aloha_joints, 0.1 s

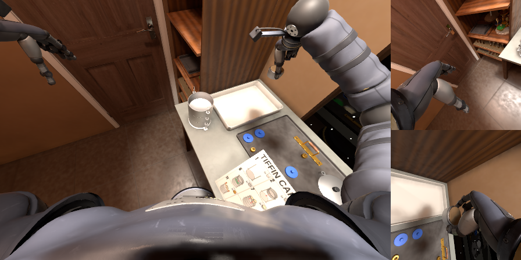R joints 74 49 -55 106 43 -108 48, 570 -315 1171, -8 -27 -96, 96 -28 0, 34, tips 15 12 124, 15 77 125, 6 45 63, -10 42 56, -22 42 51. L joints 63 78 -30 113 78 -90 28, 480 401 1243, 0 0 -100, -100 0 0, 96, tips 15 12 123, 21 -106 124, 4 -106 125, -13 -107 122, -28 -104 102. Torso joints 790. Base. Camera 117 0 1485, 51 0 -86, 0 -100 0
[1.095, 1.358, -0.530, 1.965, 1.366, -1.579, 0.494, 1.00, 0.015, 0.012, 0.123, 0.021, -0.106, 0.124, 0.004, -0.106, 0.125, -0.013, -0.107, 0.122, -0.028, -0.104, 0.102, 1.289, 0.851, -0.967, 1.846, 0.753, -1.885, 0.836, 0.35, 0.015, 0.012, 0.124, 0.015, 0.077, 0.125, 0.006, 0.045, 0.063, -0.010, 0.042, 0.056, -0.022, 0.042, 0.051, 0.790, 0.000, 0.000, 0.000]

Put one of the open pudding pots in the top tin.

[1.093, 1.359, -0.529, 1.966, 1.367, -1.578, 0.494, 1.00, 0.015, 0.012, 0.123, 0.021, -0.106, 0.124, 0.004, -0.106, 0.125, -0.013, -0.107, 0.122, -0.028, -0.104, 0.102, 1.297, 0.764, -0.995, 1.815, 0.756, -1.806, 0.763, 0.20, 0.015, 0.025, 0.123, 0.016, 0.065, 0.124, 0.006, 0.045, 0.063, -0.011, 0.042, 0.056, -0.021, 0.042, 0.051, 0.790, 0.000, 0.000, 0.000]
